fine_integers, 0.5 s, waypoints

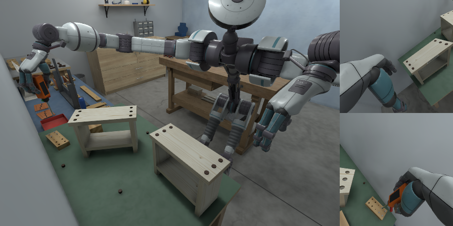R 847 -584 312, 1 -2 -100, 97 25 0, 36, tips 9 32 151, 30 85 154, 7 92 155. L 565 339 334, 0 -1 -100, -97 25 0, 100, tips 21 3 153, 30 -118 155, 6 -118 154. Base. Camera 1047 360 646, -65 -54 -53, -64 77 0
84723,-58351,31184,19174,24686,-112,3591,897,3178,15142,3039,8464,15376,691,9154,15517,56506,33877,33417,19175,-24793,91,10036,2143,251,15304,2961,-11824,15467,570,-11827,15434,0,0,0

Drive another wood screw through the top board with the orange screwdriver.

85823,-59941,22383,19619,24203,-123,2101,1240,5202,14634,3008,7404,15123,632,8184,15243,56464,33915,33435,19174,-24791,97,9991,2115,238,15308,2964,-11808,15469,565,-11806,15433,10,10,1
